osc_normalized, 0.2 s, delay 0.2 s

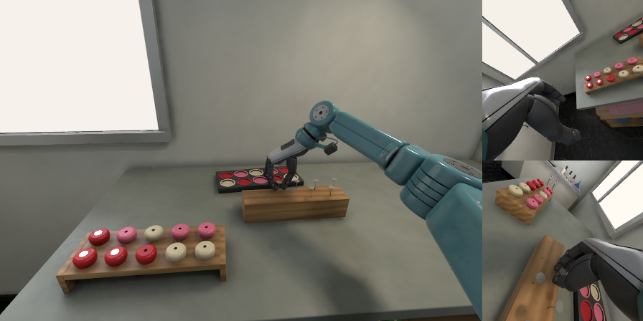R 616 -455 85, 0 0 -100, 69 73 0, 7, tips 15 36 124, 24 58 125, 7 58 125. L 423 115 327, 0 0 -100, -100 0 0, 66, tips 15 -7 124, 21 -87 126, 4 -87 125. Base. Head -34 24. Camera 206 -51 417, 76 -50 -41, -55 -83 0

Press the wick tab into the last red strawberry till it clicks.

[0.000, -0.001, 0.113, 0.000, 0.000, 0.000, 0.86, 0.000, 0.000, 0.000, 0.000, 0.000, 0.000, 0.000, 0.000, 0.000, 0.000, 0.000, 0.000, 0.000, 0.000, 0.000, -0.37, 0.000, 0.000, 0.000, 0.000, 0.000, 0.000, 0.000, 0.000, 0.000, 0.000, 0.000, 0.000, 0.000, 0.000]
